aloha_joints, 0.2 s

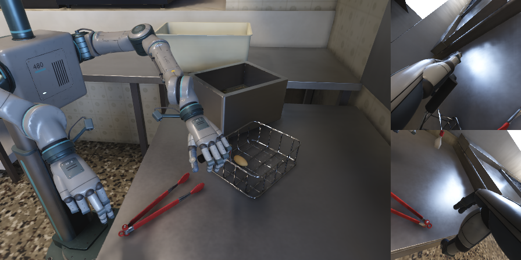R joints 157 39 7 120 -98 -41 106, 548 -285 131, 6 4 -100, 93 -37 4, 69, tips 15 6 122, 23 89 123, 6 89 123, -9 31 78, -19 33 70. L joints 101 10 66 59 -78 -31 25, 729 -72 139, 24 -10 -97, -76 60 -25, 0, tips 64 -95 80, 23 -78 108, 5 -81 114, -13 -75 109, -31 -67 95. Torso joints 787. Camera 925 -547 592, -36 76 -55, 91 42 -2
[1.766, 0.179, 1.145, 1.036, -1.370, -0.543, 0.439, 0.00, 0.064, -0.095, 0.080, 0.023, -0.078, 0.108, 0.005, -0.081, 0.114, -0.013, -0.075, 0.109, -0.031, -0.067, 0.095, 2.732, 0.686, 0.130, 2.089, -1.714, -0.721, 1.854, 0.74, 0.015, 0.006, 0.122, 0.023, 0.089, 0.123, 0.006, 0.089, 0.123, -0.009, 0.031, 0.078, -0.019, 0.033, 0.070, 0.787]

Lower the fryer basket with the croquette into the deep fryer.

[1.750, 0.181, 1.119, 1.042, -1.395, -0.505, 0.450, 0.00, 0.062, -0.097, 0.079, 0.023, -0.072, 0.106, 0.005, -0.075, 0.112, -0.012, -0.070, 0.107, -0.031, -0.064, 0.094, 2.732, 0.685, 0.130, 2.088, -1.714, -0.721, 1.854, 0.74, 0.015, 0.006, 0.122, 0.023, 0.089, 0.123, 0.006, 0.090, 0.123, -0.009, 0.031, 0.077, -0.018, 0.033, 0.070, 0.787]
